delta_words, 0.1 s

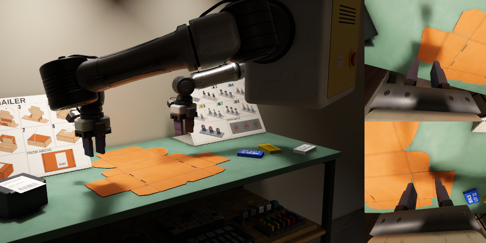R 0 334 1400, 0 100 0, 74 0 68, 43. L -275 317 1089, 0 100 -1, 72 0 69, 29. Base. Camera 442, 0 21 98, 100 2 0

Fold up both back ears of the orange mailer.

R right 15 down 25 away 22 cw 4 close 40 L left 8 down 23 away 54 cw 3 close 29 B500500500
